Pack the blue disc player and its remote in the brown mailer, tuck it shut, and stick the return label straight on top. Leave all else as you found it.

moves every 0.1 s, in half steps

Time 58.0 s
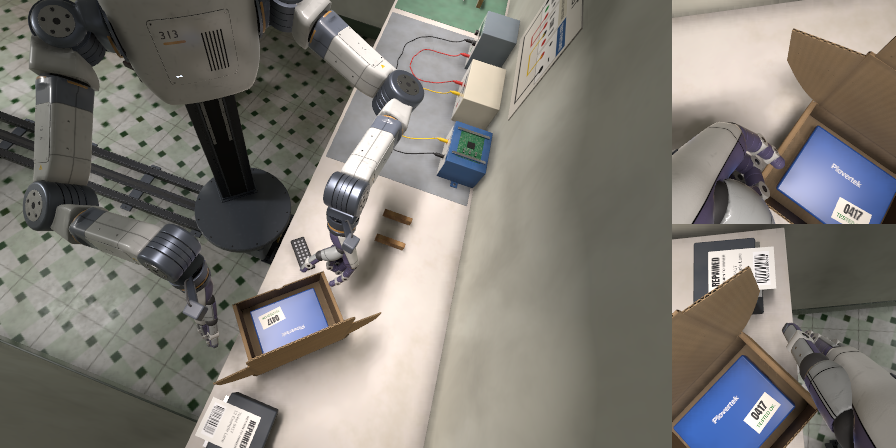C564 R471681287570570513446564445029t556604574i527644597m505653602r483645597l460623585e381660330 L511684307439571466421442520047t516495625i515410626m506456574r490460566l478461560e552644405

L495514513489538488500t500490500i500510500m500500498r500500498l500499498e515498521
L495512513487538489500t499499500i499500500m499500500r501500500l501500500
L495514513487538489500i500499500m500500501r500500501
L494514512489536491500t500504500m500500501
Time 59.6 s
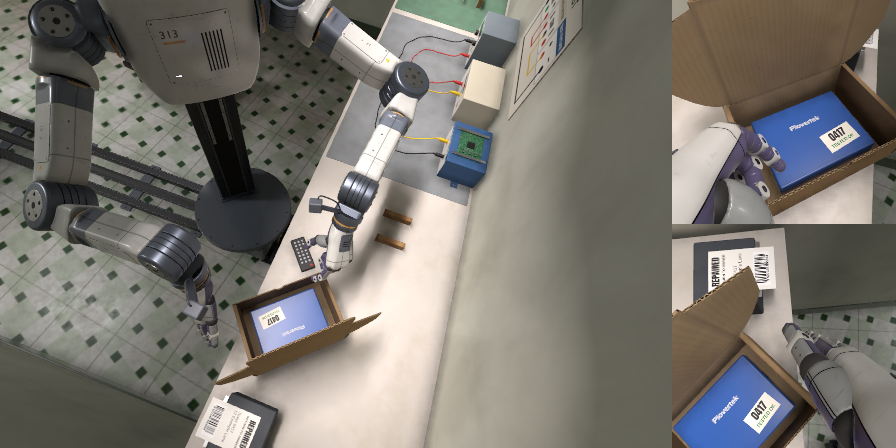C564 R471681287570570513446564445029t556604574i527644597m505653602r483645597l460623585e381660330 L506695319447585503473480594043t515493625i515414626m506456574r490460566l479461560e558647417

L493514515489538491500
L492514513489536491500
L492512513487538489500
L492512513487538489500
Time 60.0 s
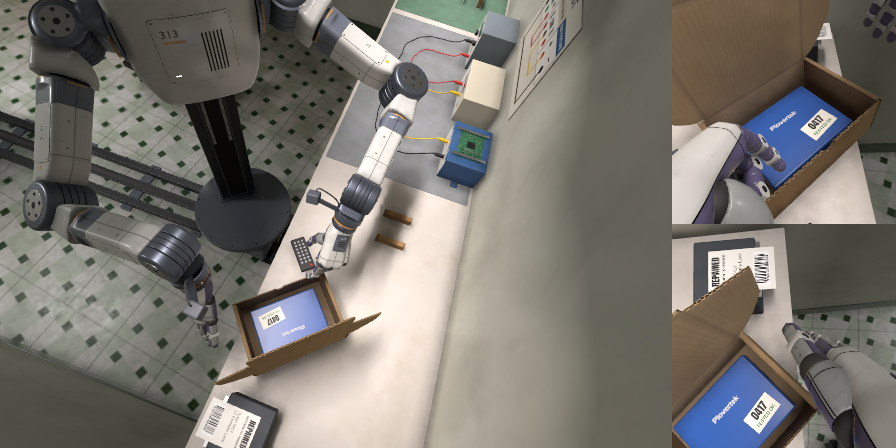C564 R471681287570570513446564445029t556604574i527644597m505653602r483645597l460623585e381660330 L505698321455589509497488599043t515493625i515414626m506456574r490460566l479461560e558649418

L493514515487538489500
L492514516487536489500
L493514515489536491500
L492512513490538490500
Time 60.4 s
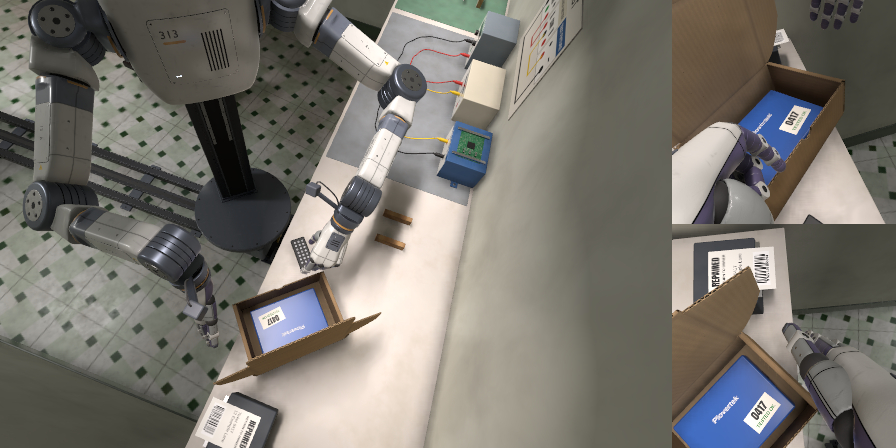C564 R471681287570570513446564445029t556604574i527644597m505653602r483645597l460623585e381660330 L504701325465593512525496597043t515493625i515414626m506456574r490460566l479461560e558650419

L492514513489538488500e498500494
L490514514487538489500
L492514516487538489500
L492512516489538491500
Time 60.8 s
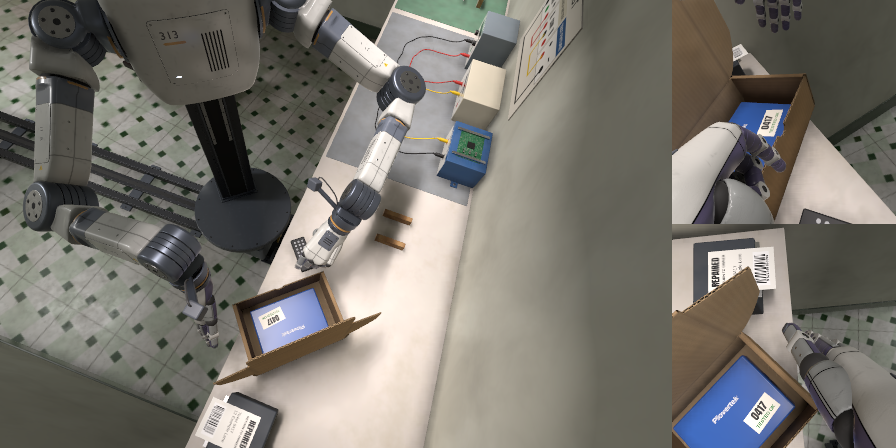C564 R471681287570570513446564445029t556604574i527644597m505653602r483645597l460623585e381660330 L503704328476596512549501587043t515493625i515414626m506456574r490460566l479461560e557651418

R500500500 L492514516489538491500
L492514516490538490500
L492514516489538488500
L493514515487538489500
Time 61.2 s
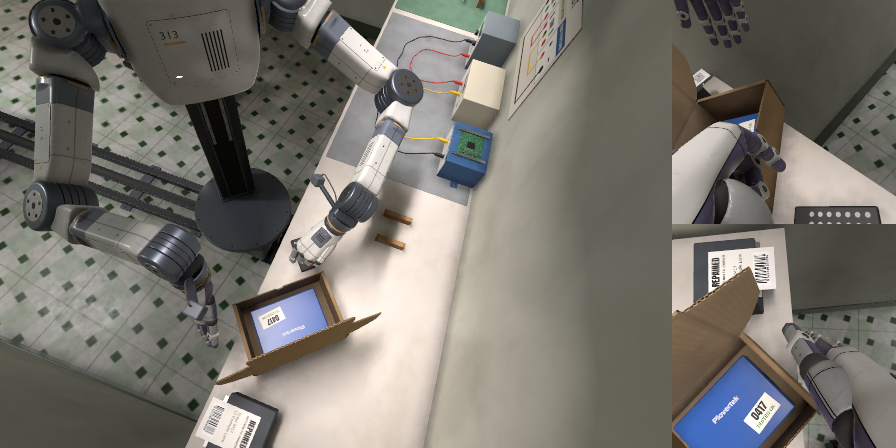C564 R471681287570570513446564445029t556604574i527644597m505653602r483645597l460623585e381660330 L502706330485598510567502574043t515493625i515414626m506456574r490460566l479461560e556652417

L493514517487538489500
L494514516489536491500
L492514516490536490500
L493514515490534490500
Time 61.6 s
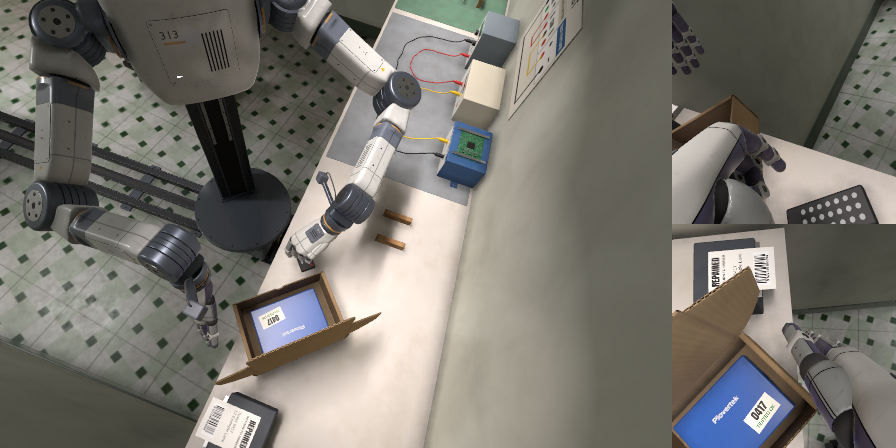C564 R471681287570570513446564445029t556604574i527644597m505653602r483645597l460623585e381660330 L501710334495600504586502552043t515493625i515414626m506456574r490460566l479461560e555654417

L494512512491530491500e498496494
L495510511493524493500
L497506507495516496500
L498502504498510497500
